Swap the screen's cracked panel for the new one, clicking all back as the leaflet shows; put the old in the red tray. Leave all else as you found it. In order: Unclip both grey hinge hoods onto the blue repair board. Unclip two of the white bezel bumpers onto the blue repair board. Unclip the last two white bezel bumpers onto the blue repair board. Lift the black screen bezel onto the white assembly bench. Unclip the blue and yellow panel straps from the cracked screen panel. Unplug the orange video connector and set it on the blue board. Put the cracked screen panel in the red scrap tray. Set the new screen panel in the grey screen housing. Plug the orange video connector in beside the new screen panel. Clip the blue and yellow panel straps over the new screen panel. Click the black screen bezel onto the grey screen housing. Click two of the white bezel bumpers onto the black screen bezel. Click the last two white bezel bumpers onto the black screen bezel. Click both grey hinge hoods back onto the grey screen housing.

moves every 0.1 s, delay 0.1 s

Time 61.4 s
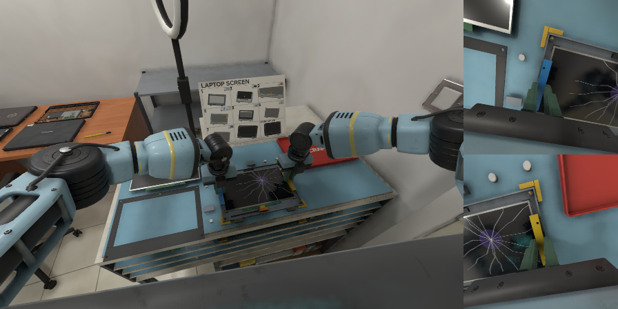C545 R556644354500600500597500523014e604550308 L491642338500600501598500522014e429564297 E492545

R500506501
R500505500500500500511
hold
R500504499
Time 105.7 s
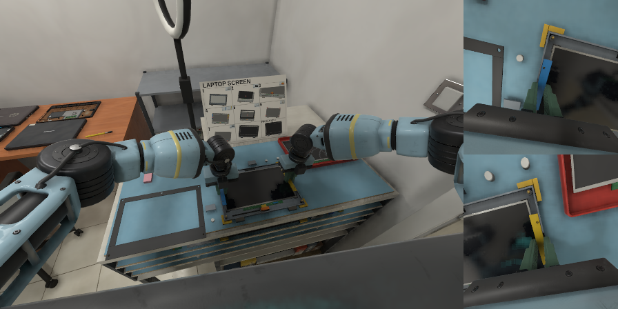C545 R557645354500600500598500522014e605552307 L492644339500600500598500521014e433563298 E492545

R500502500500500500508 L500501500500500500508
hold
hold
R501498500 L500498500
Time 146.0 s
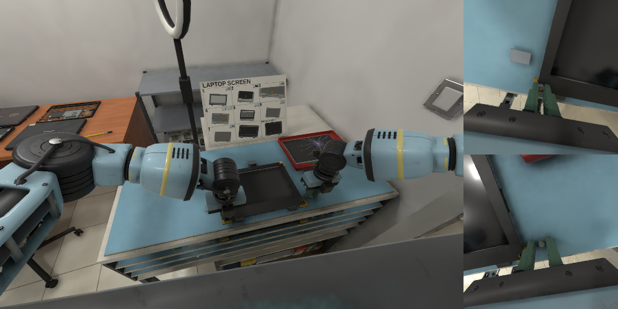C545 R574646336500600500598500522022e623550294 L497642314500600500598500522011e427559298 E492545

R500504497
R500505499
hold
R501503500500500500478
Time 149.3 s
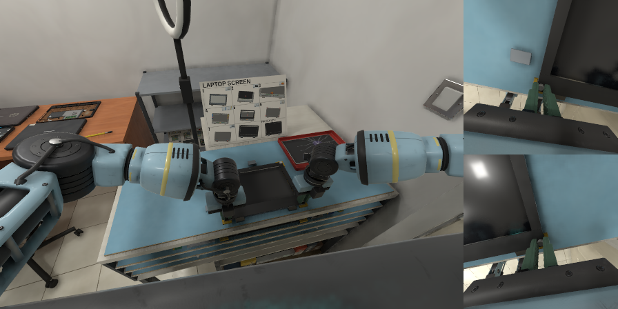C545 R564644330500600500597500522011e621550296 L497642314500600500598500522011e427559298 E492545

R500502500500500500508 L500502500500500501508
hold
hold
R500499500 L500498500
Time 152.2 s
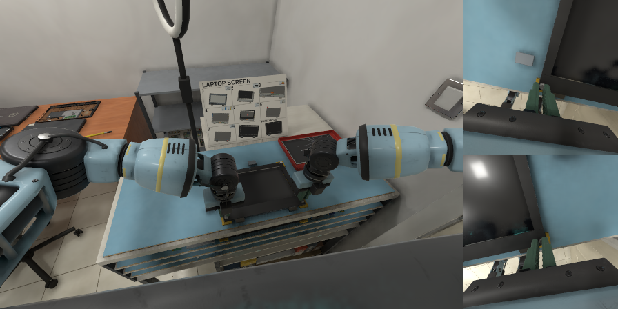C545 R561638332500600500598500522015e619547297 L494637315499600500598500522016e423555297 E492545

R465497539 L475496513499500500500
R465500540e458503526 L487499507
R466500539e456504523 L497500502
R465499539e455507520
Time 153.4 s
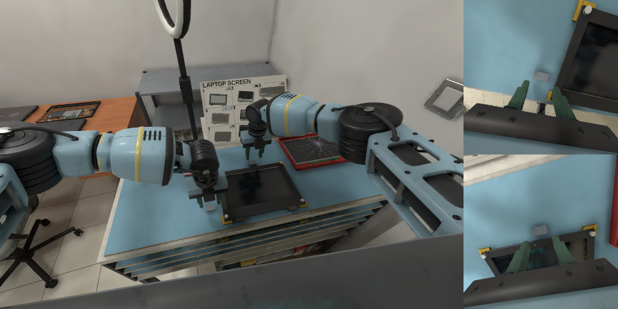C545 R522635376501600500598500522046e567556318 L484634321500600500597500522046e416552296 E492545

hold
hold
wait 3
R501501500
hold
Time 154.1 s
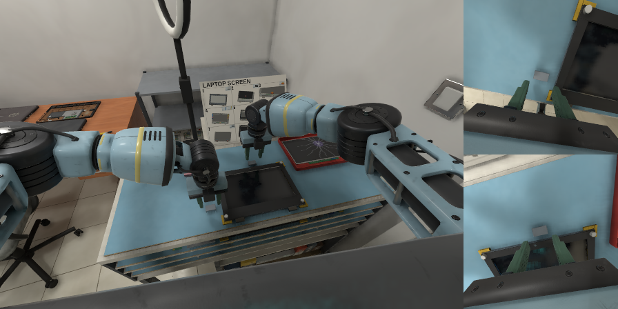C545 R522636376501600500598499522046e567556318 L484634321500600500597500522046e415552296 E492545

hold
hold
R500508499500499501500 L499508500
R500516499 L499516500
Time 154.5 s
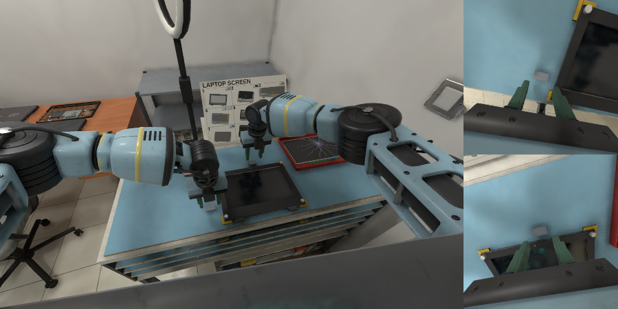C545 R523636376500600500597500522046e567556318 L484634321500600500597500522046e415552296 E492545

R501520499500498500500 L499521499500501500500
R500519500 L499520500
R500517500500499500500 L500517499
R499512500 L500512500
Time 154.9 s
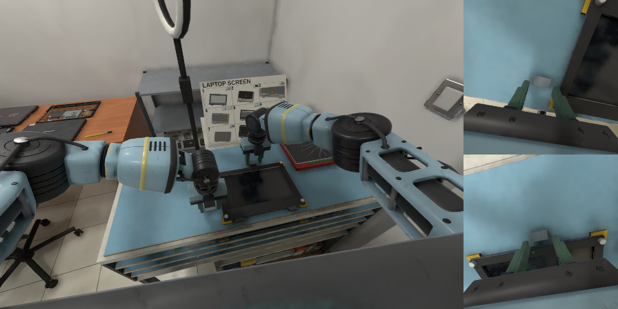C545 R523644375500600500597500524046e566561317 L483643321500600500598500522046e416557296 E492545

R500506500 L500507500
R500503500
L500501500
hold
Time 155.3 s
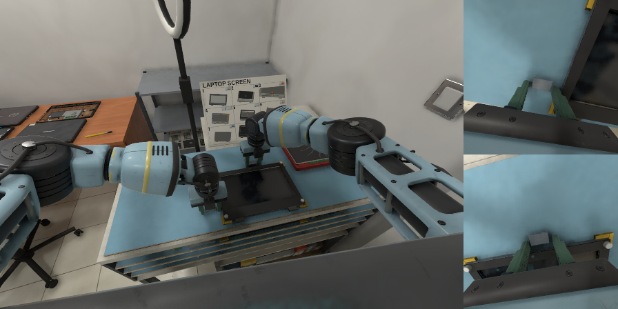C545 R523647375500600500597500525046e564563317 L483645321500600500598500522046e417559296 E492545

R500500500500500500460 L500500500500500500460
R500500500500500500460 L500500500500500500460
R500500500500500500460 L500500500500500500460
R500500500500500500490 L500500500500500500490
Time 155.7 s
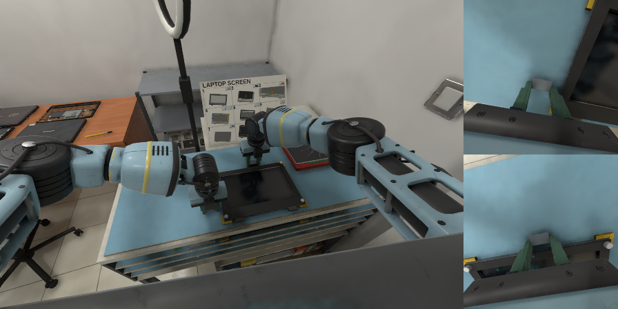C545 R523647375500600500597500525035e564563317 L483645321500600500598500522035e417559296 E492545

R500500500500500500490 L500500500500500500490
R500500500500500500490 L500500500500500500490
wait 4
R501490499 L501490500
R502480496 L504480498
R509480485e528478501 L517480492
R517489472e540479498 L531487487500500500500
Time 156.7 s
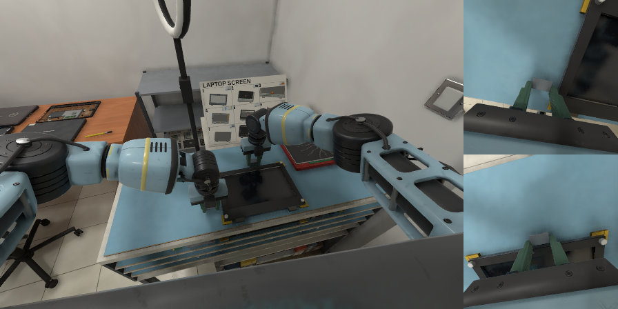C545 R523642375500600500597500525035e568560317 L484641321500600500598500522035e417557296 E492545

R523493463e547481494 L541491484
R526495457499501500500e548484490 L546493482
R526497454e547486487 L542495482
R526498453e543489484 L531496486
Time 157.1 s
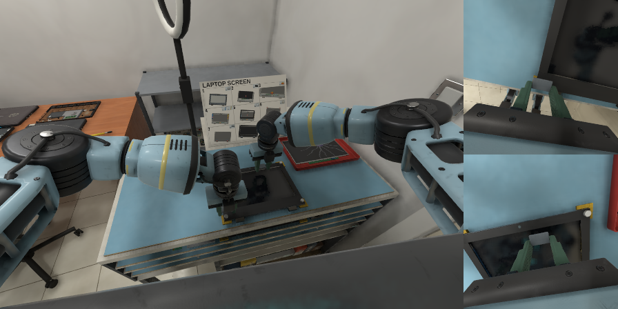C545 R532638360500600501597500524035e587551315 L500636314500600500598500522035e429556298 E492545

R526498453e541490482 L517497493
R526498454500501500500e539492480 L507498498
R527500453e537495478 L501501499
R526497455e535495477
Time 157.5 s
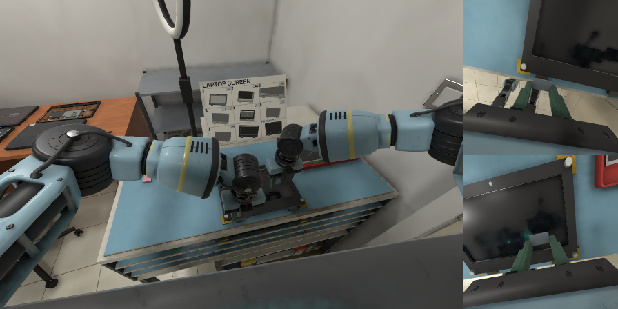C545 R544637339500600500597500523035e605547307 L509635310500600500598500522035e436556299 E492545

R522498461
R517501470
R510498484
hold
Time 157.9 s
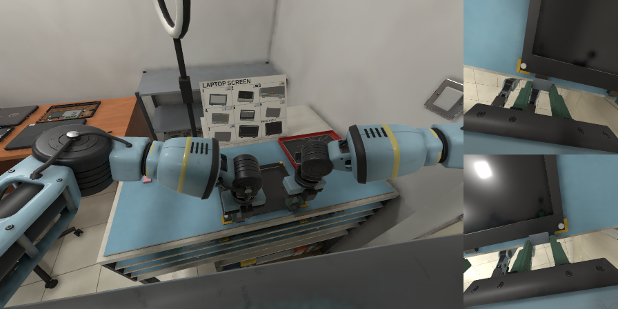C545 R553636323499600501597501523035e618546298 L509635310500600500598500522035e436556299 E492545

hold
R500500500
hold
hold
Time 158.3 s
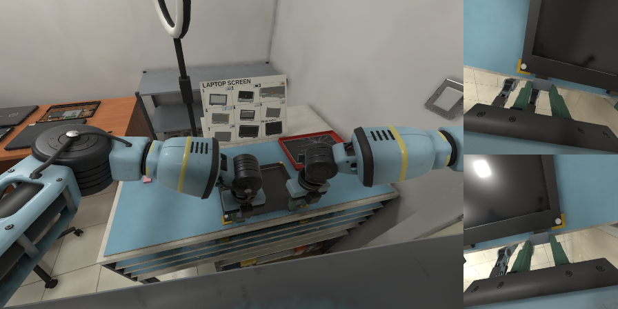C545 R554636321500600500597500523035e619546297 L509635310500600500598500522035e436556299 E492545

hold
R500510501 L500510500
R500519501 L500519501
R500519500499500499500 L500519501
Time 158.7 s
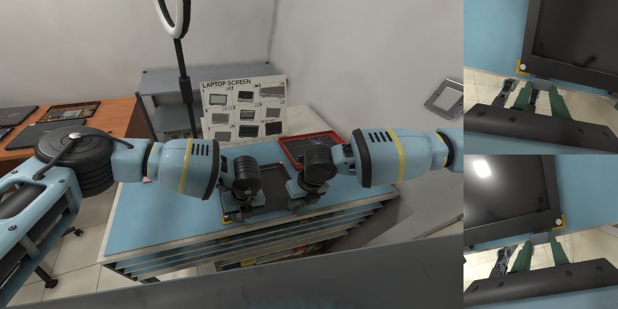C545 R555639321500600500597500523035e619546297 L509638310500600500598500522035e436557299 E492545

R500512501 L500512501
R500509501 L499510501
R500508501 L499508501
L500504501
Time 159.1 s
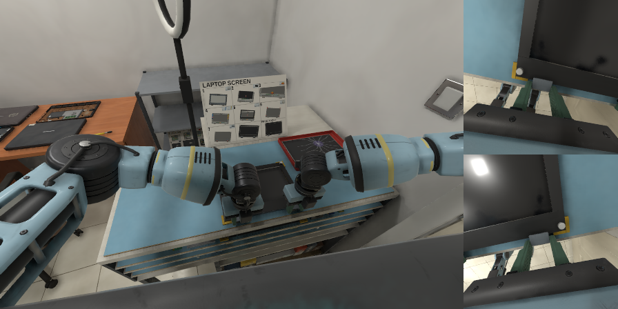C545 R554643322500600499597500523035e617550299 L509643311500600500598500522035e437561298 E492545

R500505501 L500502501
L500502501500500500500
hold
hold
R500504501
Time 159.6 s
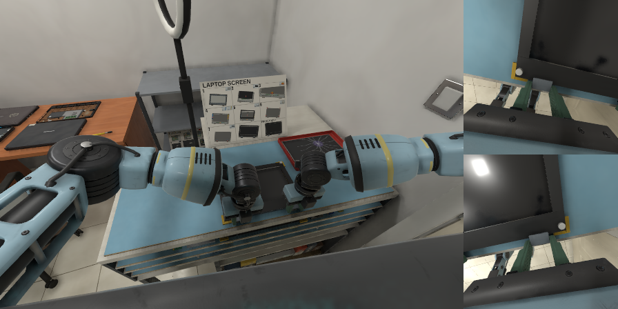C545 R554644322500600499597500523035e617550299 L509644311500600500598500522035e438561299 E492545

R500503501
hold
R501502501
R500502501
R499502501
hold
R499501500
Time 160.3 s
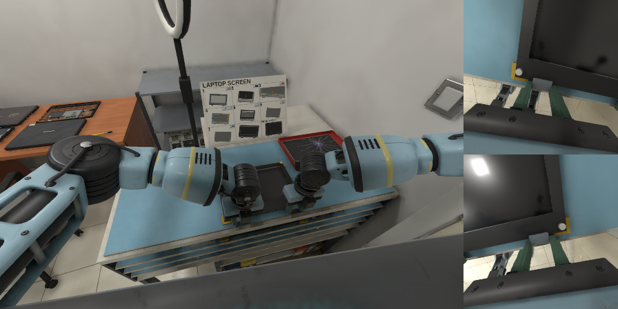C545 R554644322500600499597500523035e617550299 L509643311500600500598500522035e438561298 E492545

R500501500
R500502500
hold
hold
R501502500500500500510 L499502500500500500510
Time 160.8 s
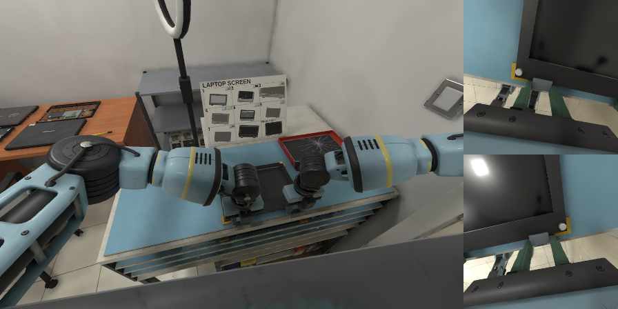C545 R554644322500600500597500523035e617550299 L509644311500600500598500522035e438561298 E492545

R501502500500500500508 L499502500500500500508
hold
hold
R499496500 L500496500
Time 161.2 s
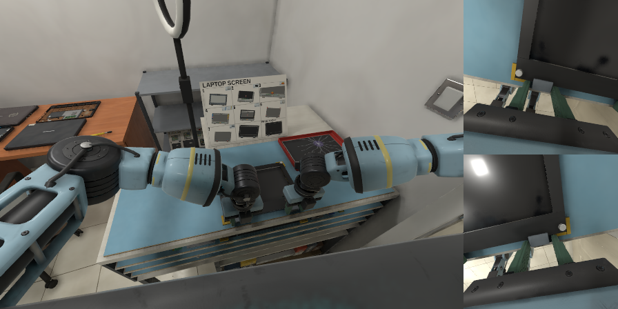C545 R554645321500600500597500523043e617550299 L509644311500600500598500522043e437561298 E492545

R499491500e501492499 L501490500
R500490500 L501489500
R500493500 L500493500
hold
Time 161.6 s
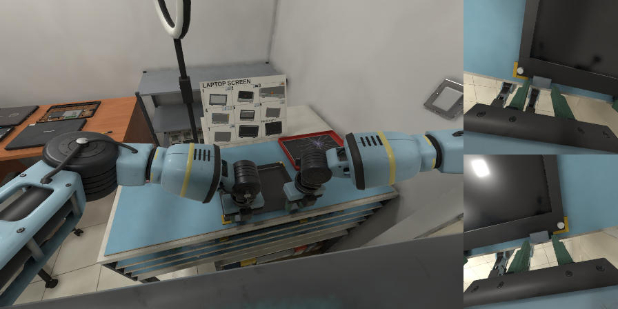C545 R554642322500600500597500523043e617548299 L509641311500600500598500522043e437559299 E492545

hold
hold
R500500500500500500460 L500500500500500500460
R500500500500500500460 L500500500500500500460
R500500500500500500465 L500500500500500500460
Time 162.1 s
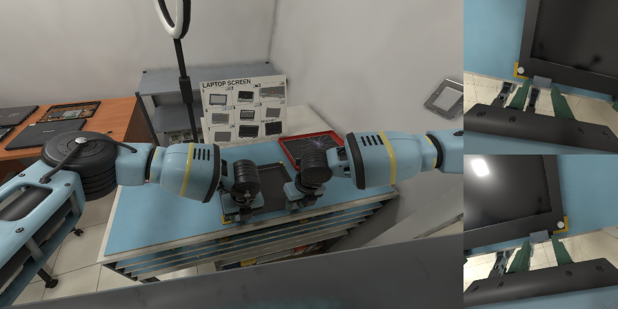C545 R554641322500600500597500523035e617548299 L509640311500600500598500522043e437559299 E492545

hold
hold
hold
L500501500500500500462
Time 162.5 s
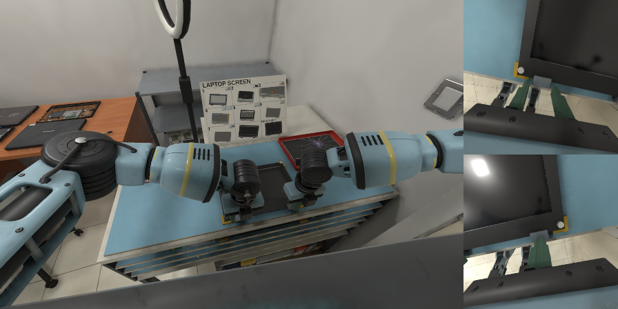C545 R554641322500600500597500523000e617548299 L509640311500600500598500522038e437559299 E492545

hold
hold
hold
R500503500 L500502499
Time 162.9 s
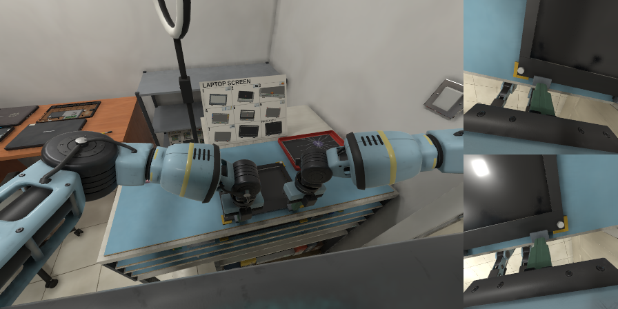C545 R554641322500600500597500523000e617548299 L509640311500600500598500522000e437559299 E492545

R500507500 L500506499
R500510500 L500509500
R501510500 L500510501
R501512500 L500511501
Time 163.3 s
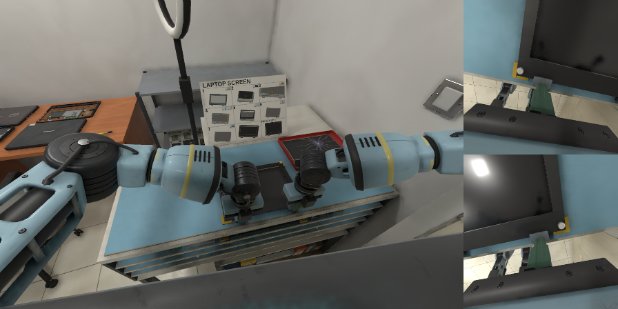C545 R554643322500600500597500523000e617549300 L509642311500600501598500522000e437560299 E492545

L500511501
hold
hold
R500503500 L500502501
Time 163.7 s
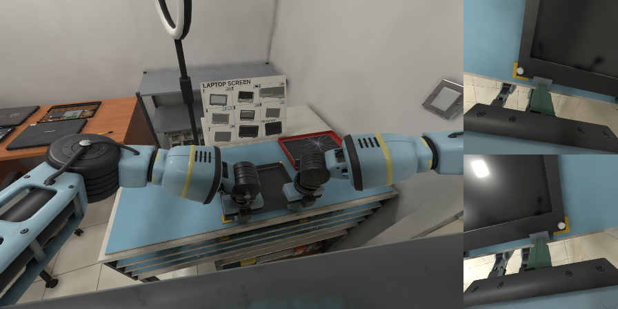C545 R554643323501600501597499523000e617549300 L509642312500600501598500522000e438561300 E492545

R500492500 L500492501
R501475500 L500474500
R501458500500500501540e509478490 L499457500500500500540
R502454499500501500540e509476490 L498453498500500500540
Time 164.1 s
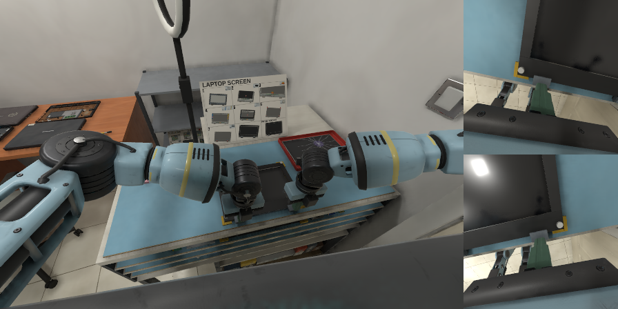C546 R554638321500600500597500523000e619547297 L509637310500600500598500522000e436557298 E492545

R503457500500501500540e508481490 L497457498500500500540
R502468501499500500540 L497468499499500500540
R502477501499500500540 L499477500499500500540
R501489499499500500532 L499489499499500500532
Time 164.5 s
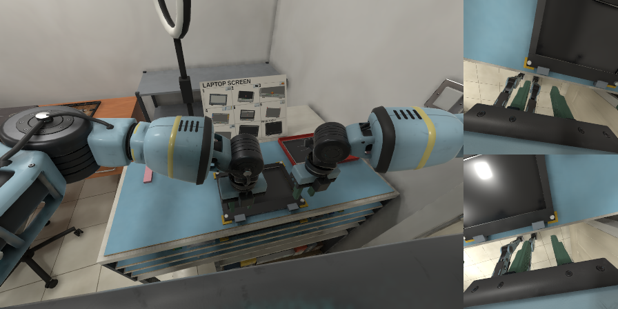C545 R555620322500600500597500522048e623539294 L508619311500600501598500522048e433547299 E492545

L500497500500500500500
L500500500
hold
hold
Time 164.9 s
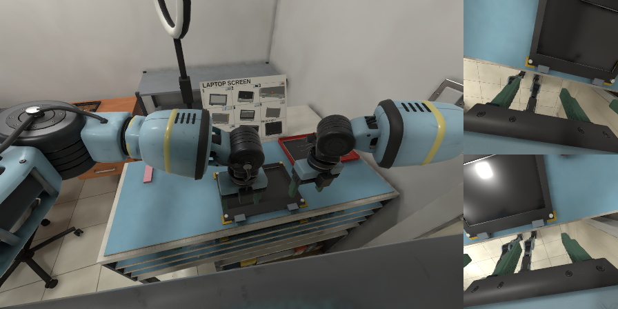C545 R556617322500600500597500522080e623538293 L507616310500600500598500522080e432545299 E492545

hold
hold
hold
hold
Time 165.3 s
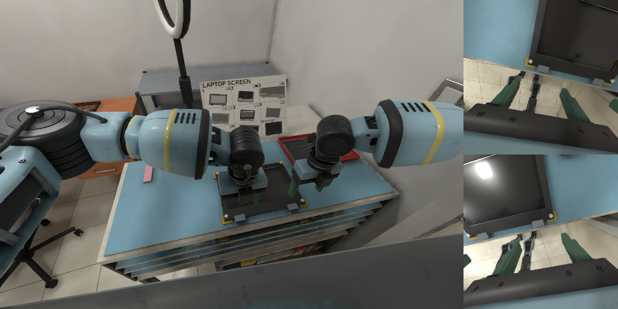C545 R556617322500600499597500522080e623538293 L507616310500600500598500522080e432545299 E492545

hold
hold
hold
hold
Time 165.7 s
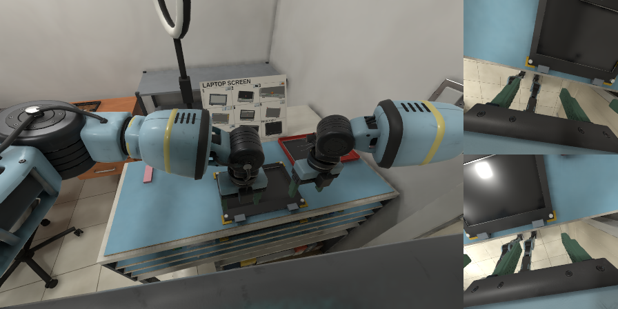C545 R556617322500600499597500522080e623538293 L507616310500600500598500522080e432545299 E492545

done
